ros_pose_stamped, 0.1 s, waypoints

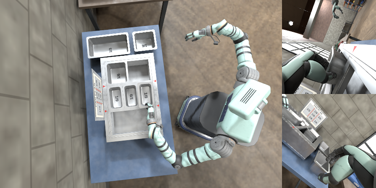R 520 -331 263, 34 16 -93, 84 40 37, 37, tips 13 15 104, 18 64 105, 3 65 105. L 606 182 174, 54 -36 -76, -27 78 -56, 0, tips 14 -33 104, 19 -45 105, 6 -44 105. Base. Camera 606 277 1349, 6 -13 -99, -91 -41 0
right_pose: {position: {x: 0.5199, y: -0.3308, z: 0.2628}, orientation: {x: 0.525, y: 0.829, z: 0.161, w: 0.101}}
right_gripper: {position: 0.0373}
right_thumb: {thumb_x: 0.0126, thumb_y: 0.0145, thumb_z: 0.1041}
right_index: {index_x: 0.0176, index_y: 0.0641, index_z: 0.1054}
right_middle: {middle_x: 0.0034, middle_y: 0.0647, middle_z: 0.1049}
left_pose: {position: {x: 0.6060, y: 0.1821, z: 0.1737}, orientation: {x: -0.211, y: 0.914, z: -0.251, w: 0.238}}
left_gripper: {position: 0.0000}
left_thumb: {thumb_x: 0.0142, thumb_y: -0.0328, thumb_z: 0.1042}
left_index: {index_x: 0.0186, index_y: -0.0445, index_z: 0.1052}
left_middle: {middle_x: 0.0059, middle_y: -0.0436, middle_z: 0.1054}
base: {forward: 0.0000, left: 0.0000, turn_left: 0.000}

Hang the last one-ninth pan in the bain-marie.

right_pose: {position: {x: 0.5197, y: -0.3303, z: 0.2630}, orientation: {x: 0.528, y: 0.828, z: 0.160, w: 0.101}}
right_gripper: {position: 0.0369}
right_thumb: {thumb_x: 0.0129, thumb_y: 0.0150, thumb_z: 0.1041}
right_index: {index_x: 0.0175, index_y: 0.0642, index_z: 0.1054}
left_pose: {position: {x: 0.6061, y: 0.1787, z: 0.1717}, orientation: {x: -0.204, y: 0.928, z: -0.217, w: 0.225}}
left_gripper: {position: 0.0005}
left_thumb: {thumb_x: 0.0168, thumb_y: -0.0485, thumb_z: 0.0982}
left_index: {index_x: 0.0175, index_y: -0.0371, index_z: 0.1022}
left_middle: {middle_x: 0.0038, middle_y: -0.0329, middle_z: 0.0992}
base: {forward: 0.0001, left: -0.0008, turn_left: 0.001}
